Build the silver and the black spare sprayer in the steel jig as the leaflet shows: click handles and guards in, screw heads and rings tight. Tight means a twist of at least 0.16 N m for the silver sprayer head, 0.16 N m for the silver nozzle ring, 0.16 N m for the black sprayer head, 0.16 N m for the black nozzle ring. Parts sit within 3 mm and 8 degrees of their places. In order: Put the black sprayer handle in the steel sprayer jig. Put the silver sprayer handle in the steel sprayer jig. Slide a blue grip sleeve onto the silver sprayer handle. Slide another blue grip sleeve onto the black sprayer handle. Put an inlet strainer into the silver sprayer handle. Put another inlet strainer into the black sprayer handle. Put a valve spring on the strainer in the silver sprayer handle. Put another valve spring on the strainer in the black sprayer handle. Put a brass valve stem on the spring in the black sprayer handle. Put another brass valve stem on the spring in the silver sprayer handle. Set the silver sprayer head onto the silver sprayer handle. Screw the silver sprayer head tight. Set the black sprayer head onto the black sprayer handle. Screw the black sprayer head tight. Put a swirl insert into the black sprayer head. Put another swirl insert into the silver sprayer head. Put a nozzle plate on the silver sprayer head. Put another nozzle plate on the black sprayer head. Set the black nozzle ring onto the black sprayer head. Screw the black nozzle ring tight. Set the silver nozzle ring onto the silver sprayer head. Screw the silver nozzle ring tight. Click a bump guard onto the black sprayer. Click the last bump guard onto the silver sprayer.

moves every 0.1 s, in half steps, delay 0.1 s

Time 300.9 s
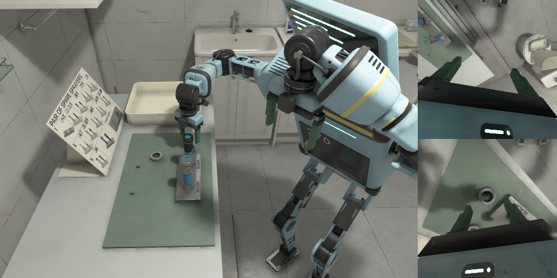C540 R478708499499600498581500441069e514655569 L545616395499600500566501425110e605598361

R500526500500488500500
R499526499500488500500
R500524500500488500500
R500520500500490500500
R500514500500494500500
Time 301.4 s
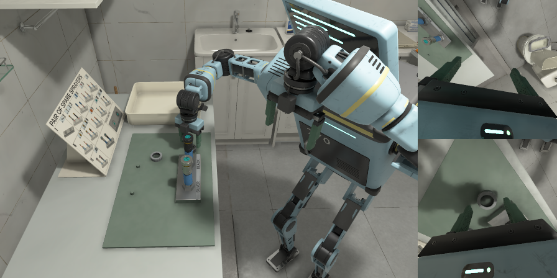C540 R478715499499600498586500450069e514655569 L545616395499600500566501425110e605598361

hold
hold
hold
hold
R500512500500498500500
R499526501
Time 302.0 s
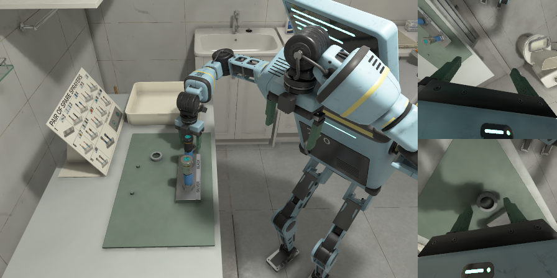C540 R478717499499600498588500453069e514655569 L545616395499600500566501425110e605598361

R499528501500498500500
R500522500
R500514500
hold
R500500500
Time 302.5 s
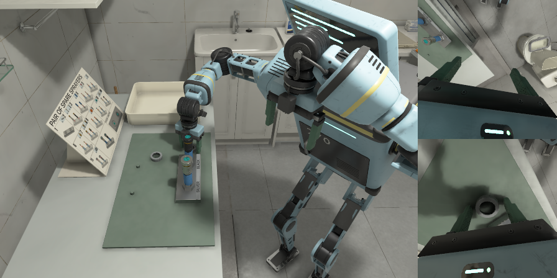C540 R478723499499600498589500454069e513654568 L545617395499600500566501425110e605598361

R500498500500500500468
hold
hold
hold
hold
